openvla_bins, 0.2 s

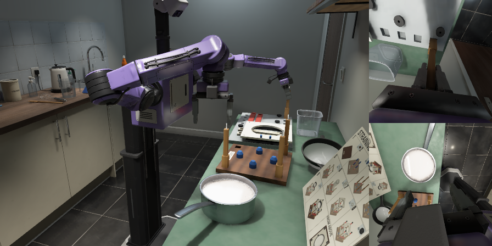R 88 -11 873, 1 95 32, -99 -3 14, 94. L 655 -163 1724, 34 92 19, 34 -31 89, 21. Base. Camera 578, -2 -95 -32

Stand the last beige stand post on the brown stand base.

128 128 128 128 128 128 255 114 124 110 131 142 136 0 128 128 128
